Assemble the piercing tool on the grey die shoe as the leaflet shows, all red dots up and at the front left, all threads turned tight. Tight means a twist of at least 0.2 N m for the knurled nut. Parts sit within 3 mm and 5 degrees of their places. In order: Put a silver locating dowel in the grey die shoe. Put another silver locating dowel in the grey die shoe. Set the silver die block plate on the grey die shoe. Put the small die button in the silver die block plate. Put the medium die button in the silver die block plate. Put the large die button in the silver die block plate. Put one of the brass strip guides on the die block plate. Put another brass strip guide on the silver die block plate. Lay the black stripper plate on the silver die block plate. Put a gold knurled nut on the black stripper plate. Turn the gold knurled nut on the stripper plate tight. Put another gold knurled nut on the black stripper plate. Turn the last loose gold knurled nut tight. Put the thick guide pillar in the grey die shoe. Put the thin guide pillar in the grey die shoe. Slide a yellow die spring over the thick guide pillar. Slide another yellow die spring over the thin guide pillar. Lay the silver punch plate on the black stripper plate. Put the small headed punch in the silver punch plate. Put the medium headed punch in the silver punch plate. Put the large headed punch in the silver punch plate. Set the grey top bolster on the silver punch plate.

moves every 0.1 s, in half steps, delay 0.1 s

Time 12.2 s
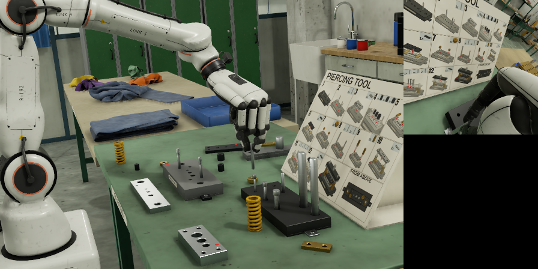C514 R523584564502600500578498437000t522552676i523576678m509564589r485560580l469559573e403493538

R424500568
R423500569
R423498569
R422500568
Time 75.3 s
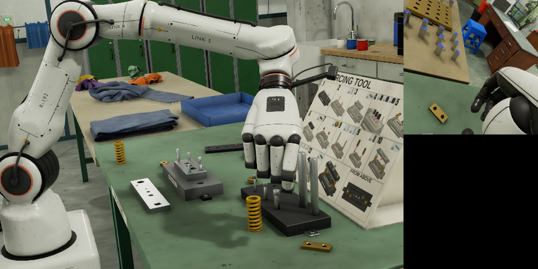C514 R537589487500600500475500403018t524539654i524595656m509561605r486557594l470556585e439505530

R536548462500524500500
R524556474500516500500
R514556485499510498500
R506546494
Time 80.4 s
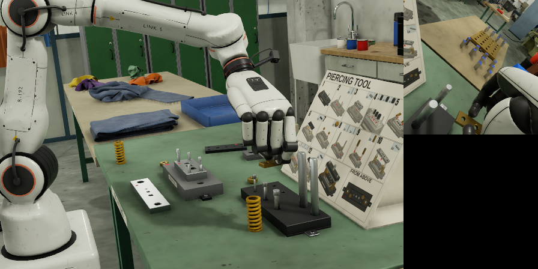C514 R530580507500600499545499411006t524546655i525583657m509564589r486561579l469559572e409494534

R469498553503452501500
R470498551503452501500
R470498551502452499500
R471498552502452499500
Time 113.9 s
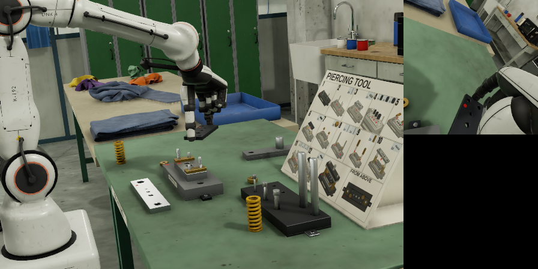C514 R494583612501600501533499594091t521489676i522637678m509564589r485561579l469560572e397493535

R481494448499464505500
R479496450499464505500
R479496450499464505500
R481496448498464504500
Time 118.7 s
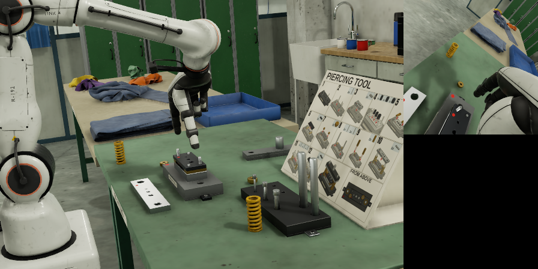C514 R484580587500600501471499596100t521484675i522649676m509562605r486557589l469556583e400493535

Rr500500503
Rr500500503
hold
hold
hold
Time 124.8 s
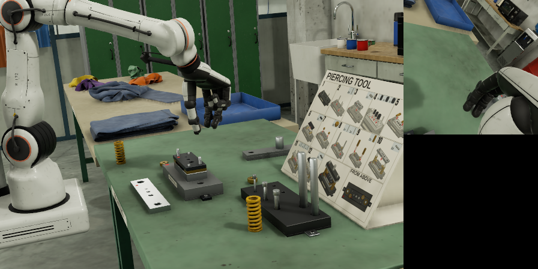C514 R498581612499600501559500580048t521531676i534601678m509601678r486557594l470555584e384494602

R544520441498534497500
R544522441498534497500
R542524442498534497500
R542526445496534498500
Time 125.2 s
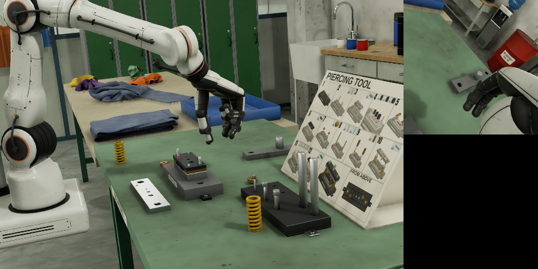C514 R508586598499600501578500562049t521531676i534601678m509601678r486557594l470555584e389494600

R542526445496534498500
R542526445498532497500
R542526445498532497500
R539528449496530498500
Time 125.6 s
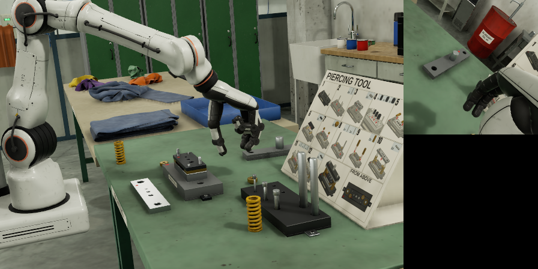C514 R517592586499600501591500541049t521531676i534601678m509601678r486557594l470555584e395496597

R534528456496526498500
R522530471498518497500
R511534484499510498500
R504528495
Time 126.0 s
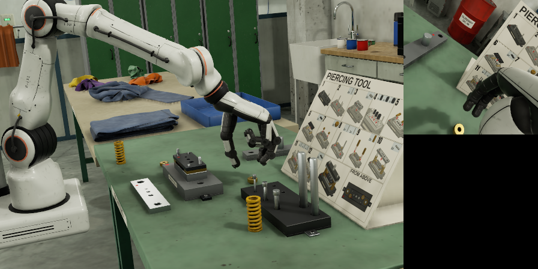C514 R524599576499600501597500522049t521531676i534601678m509601678r486557594l470555584e402498595

R500518500
R498508501
R498502501499502498500
R498498501
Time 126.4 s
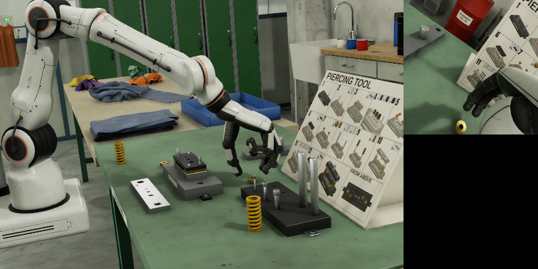C514 R525604575500600501598500521049t521531676i534601678m509601678r486557594l470555584e404499594

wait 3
R498498501
hold
R497498502
hold
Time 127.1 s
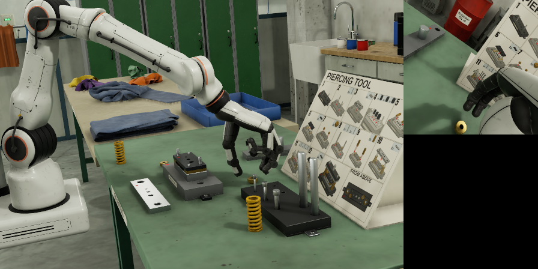C514 R525604575500600500598500520049t521531676i534601678m509601678r486557594l470555584e403499594

R498498501
hold
R500504500t500505500i500495500m500495500
R498514501500498500500
R498524501t500505500i500495500
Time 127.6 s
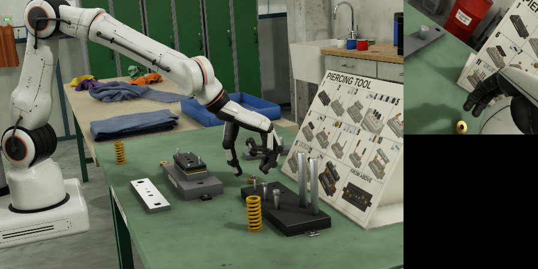C514 R525604576500600500598500520047t521532676i534600678m509600678r486557594l470555584e403499594

R498524501t500504500i500495500m500495500
R498518501t500504500i500495500
Rt500504500i500494500m500495500
Rt500504500i500494500m500495500
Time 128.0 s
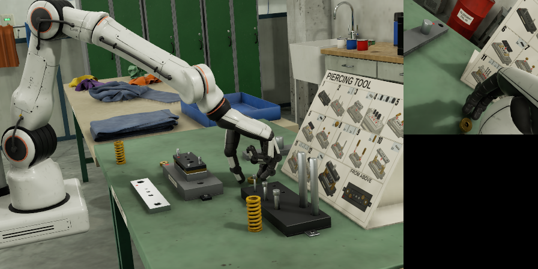C514 R525609576500600500598500521034t522538677i534593678m509594678r486557594l470555584e405500594

Rt500504500i500494500m500495500
Rt500504500i500494500m500495500
Rt500504500i500494500m500495500
Rt500504500i500494500m500495500
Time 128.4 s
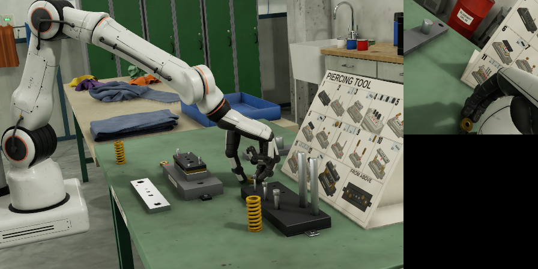C514 R525609576500600500598500521022t522543677i534586678m509588678r486557594l470555584e405500594

Rt499500500i500498500m500495500
Rt500502499i500498499m500499499
Rt500508498i499496499m500498499r500500498l500501498
Rt501511497i499496498m500498498r500500496l501500496
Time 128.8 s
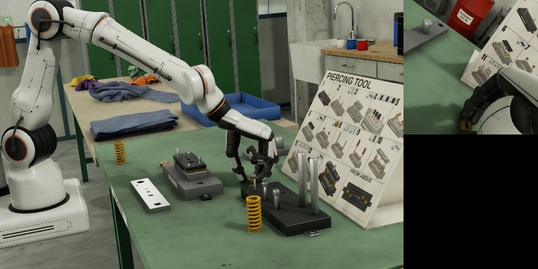C514 R525609576500600500598500521019t521543677i534582678m509583678r486557594l470555584e405500594

Rr500500496l501501496
Rt501510498i499495498m500496498r500500496l501501496
Ri499494498m500495498r500500496l501501496
R498488501r500500496
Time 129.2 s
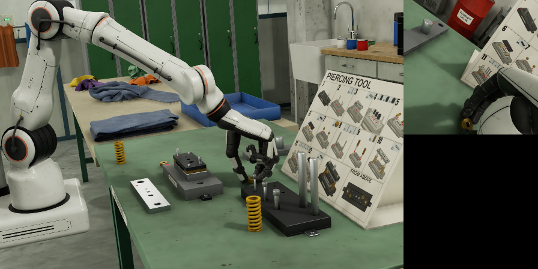C514 R525609576500600500598500521016t522546676i534582678m509585678r486557589l470556580e405500594

R497472502500502500500r499501496l500501497
R485456506500512500500t501510497r499501496l500501497
R472448512500524500500r500501496l500501497
R463448515499530498500t501512497i499493498m499494498r500501496l500501497
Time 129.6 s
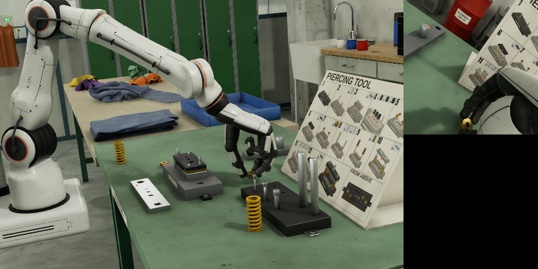C514 R524604576500600501599500517016t522546677i534582678m509584677r486558584l470558576e402498595

R457456518498534501500
R455460522498538501500t501512497i498493498r499502498l500501499
R457460521498538501500
R457462521498536501500r499502499
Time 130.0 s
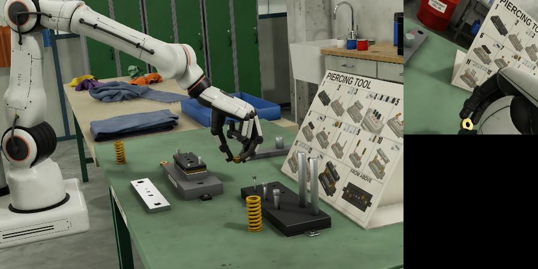C514 R516594580501600500600499490015t522546676i534581678m508584678r486559580l469559573e387494601

R456464519499536503500
R452466521499540503500
R451470522499542503500
R449474524499544503500
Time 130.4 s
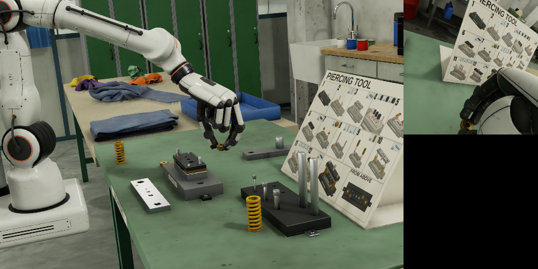C514 R506586585501600500592499462016t522546676i534581678m508584678r485560580l469559573e374493604

R446480523499544503500
R449484524499544503500
R449490524499546503500
R448496522499546503500
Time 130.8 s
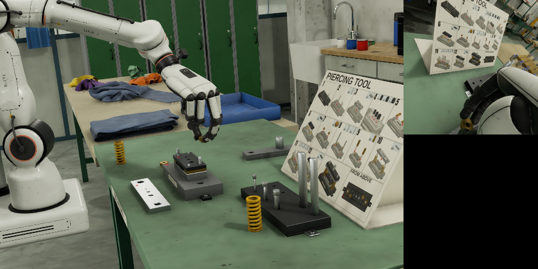C514 R495581590502600500574499433016t522546676i534581678m508584678r485560580l469559573e364493604

R448498522500544504500
R449500524500544504500
R454506520500540504500
R461514516500534504500
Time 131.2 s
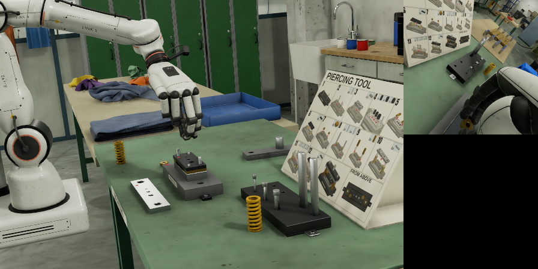C514 R483580595503600500547498412016t522546676i534581678m508584678r485560580l469559573e362494602

R474522511501522506500
R487524505501510506500
R494518501
R498508501
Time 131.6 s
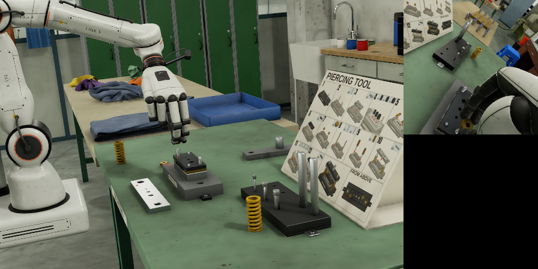C514 R477584597501600500530499405016t522546676i534581678m508584678r485560580l469559573e365493602

hold
hold
hold
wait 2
R501500497
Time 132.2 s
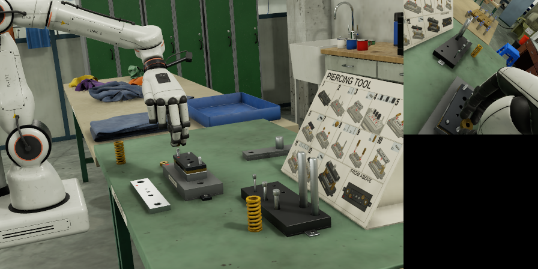C514 R477585598500600500530500405016t522546676i534581678m508584678r485560580l469559573e366493602

hold
hold
hold
R499502498502500499500
R501508497503502498500
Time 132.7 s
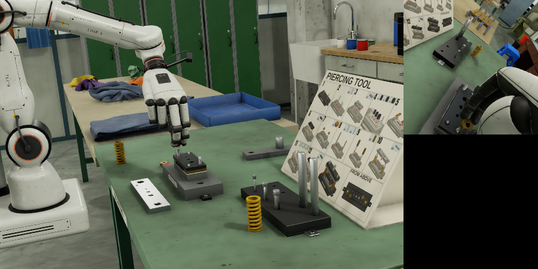C514 R477585597500600500530500405016t522546676i534581678m508584678r485560580l469559573e366493602

R501508497504502500500
R501506497
R499506498
R500510500
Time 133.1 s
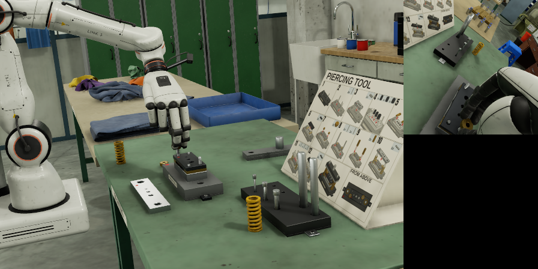C514 R478587597501600502529502404016t522546676i534581678m508584678r485560580l469559573e366493602

R500510500
R500510500
R499510498
R499510498
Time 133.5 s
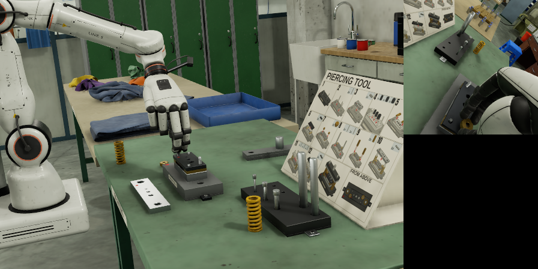C514 R478590597501600502530502404015t522546676i534581678m508584678r485560580l469559573e367493603

R499508498
hold
R499500498
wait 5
Rt500512497i499495499m500496499r500501499
Rt500505498i500498499m500498499
Rt500499500i500500499m500501500r500499500
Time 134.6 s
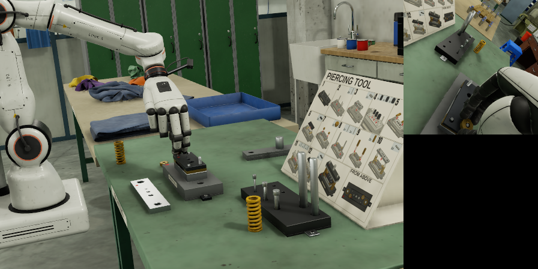C514 R478591597501600502529502404016t522545677i534581678m508583678r485561580l469559572e367493603

Rt500499500i500501500r500499500
Rt500499500i500502500m500502500
Rt500498500i500503500m500503500
Rt500497500i500504500m500504500
Rt500491500i500512500m500510500r500499506l501497503
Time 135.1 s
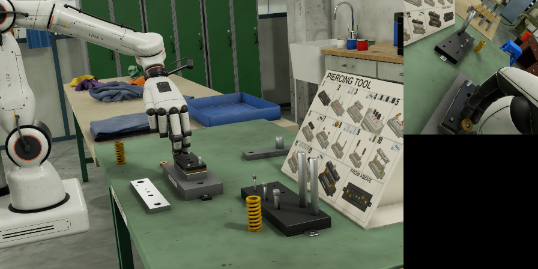C514 R478591597501600502529502404021t522542677i534583678m508586677r486560580l469559573e367493603

R500498500t500494500r500499505l501496505
Rt500498500r500498510l501498507
Rm501502500l500499505
Rr500499507
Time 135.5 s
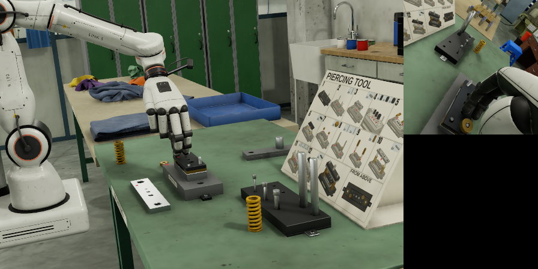C514 R478591597501600502529502404038t521536677i534595678m508595677r486558586l470556578e367493603

Rr500500503l500500502
Rr500500502l501500502
Rr500500501l501500502
Rl501500503
R520502507497500499500
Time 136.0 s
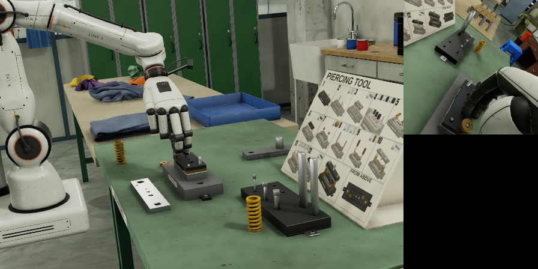C514 R478591597501600502529502404037t522537677i534595678m509596677r486557593l470555582e367493603

R545506517496500500500
R537508527
R503504533
R474498523
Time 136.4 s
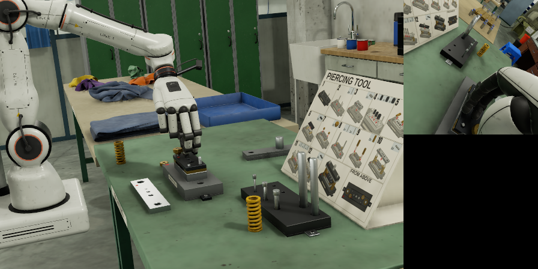C514 R484592600500600500529500404037t522537677i534595678m509596677r486557594l470555584e375493605

R459498501
R452500486
R447502485m498492499
R451502485m498489498
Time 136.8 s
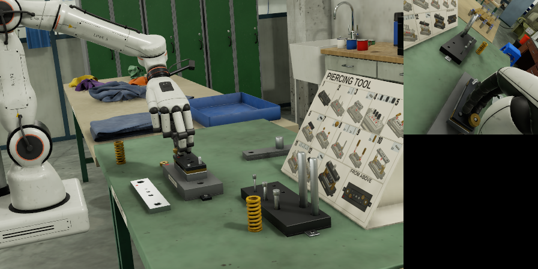C514 R477592602501600500530499405041t522537677i534595678m510604679r486557594l470555584e369493603

R454502481m499492498
R472500472i497491499m500499500
R499498463i498492499m501502501
R520500463i500498500
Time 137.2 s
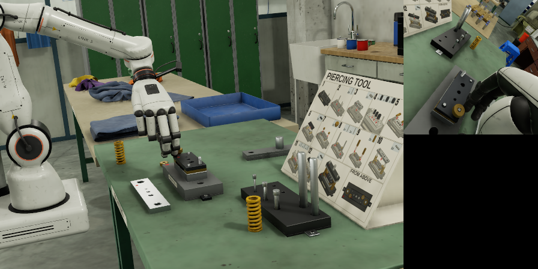C514 R469592598501600500530500405036t522537677i534596678m508593677r486557594l470555584e360494600

R531500470i501501500m500502500
R537500485
R542500500
R545498513
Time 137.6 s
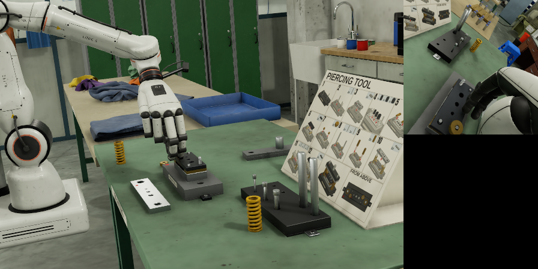C514 R475592592500600501530501404039t519535677i534595678m509596678r486557594l470555584e364493603

R548498518t509505500
R539498526t510511499
R520500537t506510498
R500500542t500502499
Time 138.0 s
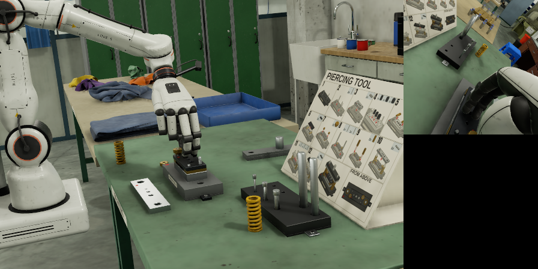C514 R484592596500600500530500404038t522536677i534595678m509596678r486557594l470555584e374493604

R484498540t498499500
R471498522
R461500500t498498501
R453502488
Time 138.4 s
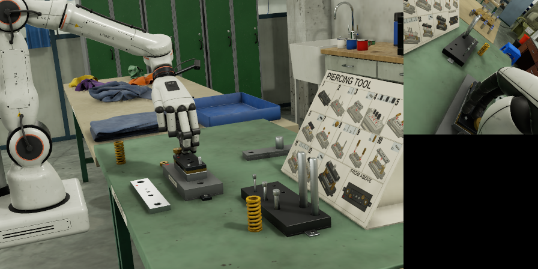C514 R482592604501600499530499405038t522538676i534595678m509599679r486557594l470555584e373493604

R450502486m499491498
R451500485m499489497
R453502479i498495499m500492497
R472502472i497490499m500499500
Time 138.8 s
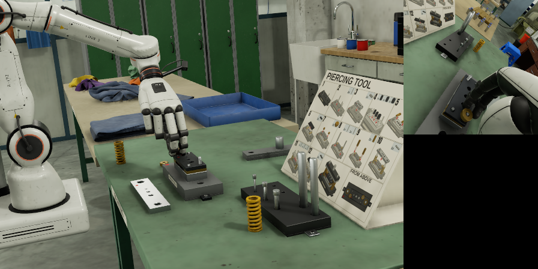C514 R473592600501600500530500405041t521537677i536604679m509595678r486557594l470555584e363493601

R500498465i498492499m500502501
R522500463i500499500m500503501
R532500467
R537500485i501502500
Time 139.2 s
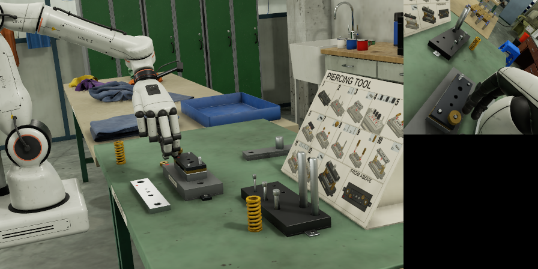C514 R471592594501600501530501404036t521537677i533594678m509595678r486557594l470555584e361494601

R543498502
R545498513t503501500i500501500
R548498518t509505499
R536498525t511511499
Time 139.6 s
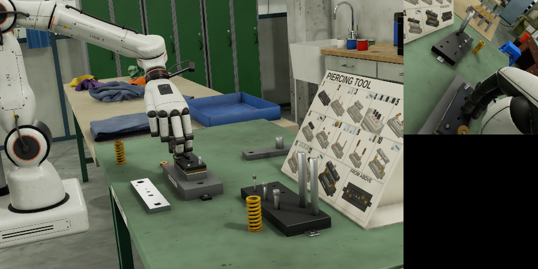C514 R479592593500600501530501405046t513528677i534595678m509596678r486557594l470555584e369493604

R519500535t506510498
R501500541t500502500
R487500540t498499500
R472498524
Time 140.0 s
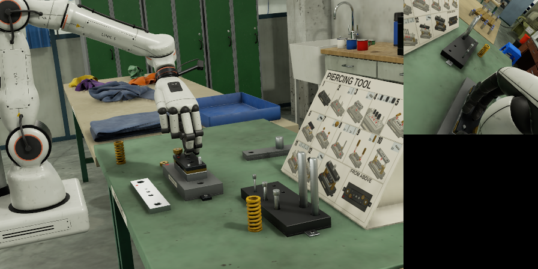C514 R484592600500600500529500404035t524540676i534596678m509596678r486557594l470555584e375493605

R461498500t498498500
R452500486
R447502485m499492498
R451500485m499489497
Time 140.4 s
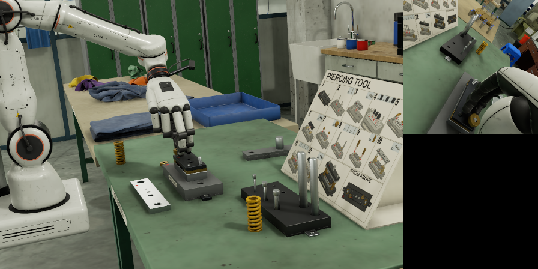C514 R478592602501600500530499405041t521537676i534596678m510604680r486557594l470555584e369493603

R454502481m499492498
R472502472i498490498m500499500
R500500465i499492499m500502501
R522500463i500498500
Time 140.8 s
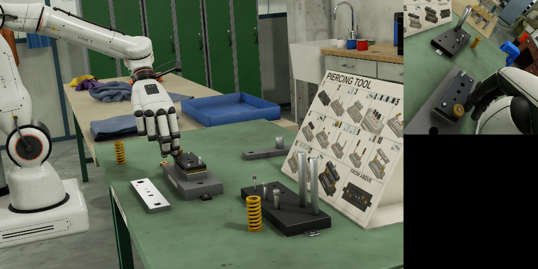C514 R469592598501600500530500405036t521537676i534596678m508593677r486557594l470555584e360494600

R533500469i500501500
R537500485i500502500m500501500
R542498500
R545498513t503502500
